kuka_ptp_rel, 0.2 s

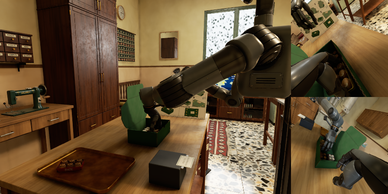R joints 7 28 11 115 67 -90 -42, 515 -275 170, 9 14 -99, 52 84 17, 28, tips 17 24 124, 26 69 125, 6 69 124, -15 69 121. L joints 52 37 -67 95 73 -60 -26, 521 -3 59, 0 18 -98, -4 98 18, 92, tips 16 8 123, 28 -99 125, 6 -102 125, -17 -100 122. Torso joints 694. Camera 150 899 400, 42 -89 -15, -91 -42 -1

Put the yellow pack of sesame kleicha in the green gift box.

R: PTP_REL {A1 0.03, A2 0.01, A3 0.01, A4 -0.06, A5 0.02, A6 0.00, A7 -0.02}
R: GRIP(28.4)
L: PTP_REL {A1 1.15, A2 -1.41, A3 -1.90, A4 -1.68, A5 -1.64, A6 -2.02, A7 1.45}
L: GRIP(77.3)
L: SET_thumb({thumb_x -0.1, thumb_y -1.2, thumb_z -0.4})
L: SET_ring({ring_x 0.1, ring_y 1.1, ring_z -0.3})
